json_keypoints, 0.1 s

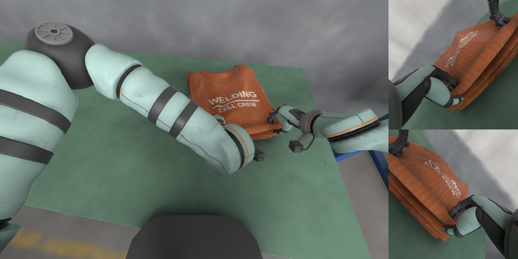R 448 -255 78, 16 3 -99, 97 20 16, 22, tips 12 22 105, 18 57 105, 3 57 105. L 415 -65 78, 15 1 -99, -99 -3 -15, 20, tips 13 -23 104, 18 -55 105, 4 -55 105. Base. Head 0 45. Camera 185 -2 471, 53 0 -85, 0 -100 0
{"right": {"points": [428.8, -259.2, 196.6, 427.1, -259.8, 74.8, 467.9, -251.1, 81.5], "thumb": [12.4, 21.9, 104.5], "index": [17.7, 56.6, 105.3], "middle": [3.2, 56.8, 105.1]}, "left": {"points": [397.0, -65.3, 196.4, 395.5, -65.3, 74.8, 434.8, -64.0, 80.8], "thumb": [12.7, -23.1, 104.3], "index": [17.7, -55.4, 105.1], "middle": [3.5, -55.5, 105.0]}, "base": [0.0, 0.0, 0.000], "head": [0.001, 0.786]}

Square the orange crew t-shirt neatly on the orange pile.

{"right": {"points": [427.4, -260.1, 196.0, 419.0, -261.6, 73.6, 469.4, -251.0, 81.0], "thumb": [12.6, 18.6, 104.9], "index": [17.7, 63.0, 105.3], "middle": [4.1, 62.2, 105.0]}, "left": {"points": [395.3, -65.2, 196.3, 387.5, -65.2, 73.9, 436.9, -63.7, 81.0], "thumb": [12.7, -19.4, 104.3], "index": [17.7, -62.6, 105.1], "middle": [3.6, -61.8, 105.0]}, "head": [0.001, 0.784]}
